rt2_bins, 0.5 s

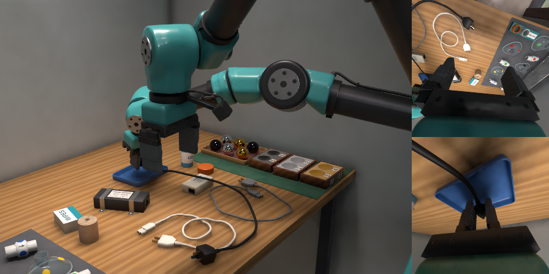R 890 -63 46, 26 -7 -96, 28 96 0, 21. L 540 225 243, 0 0 -100, 0 100 0, 94. Camera 63 812 545, 53 -78 -34, -83 -56 0

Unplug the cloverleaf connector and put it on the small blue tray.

0 128 127 118 129 127 128 254 128 128 128 128 128 128 0
